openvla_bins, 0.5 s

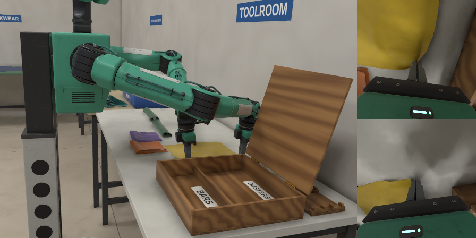R 273 154 1480, -10 95 29, 24 31 -92, 2. L 39 159 1422, 5 94 32, 24 31 -92, 3. Base. Camera 1378, 4 -97 -24

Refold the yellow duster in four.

129 127 129 128 128 128 0 128 128 130 128 128 128 0 128 128 128
